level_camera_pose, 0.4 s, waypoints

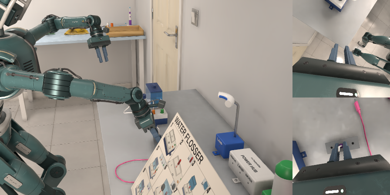R 38 656 1103, 46 89 3, 6 0 -100, 13. L -230 488 1618, 24 89 -38, -84 0 -54, 21. Base. Camera 696, -1 40 92, 100 1 0
R510664526546589503506500400013 L443622654524589462416500446021 B500500500

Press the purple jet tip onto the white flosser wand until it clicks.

R510661526546589503506500400000
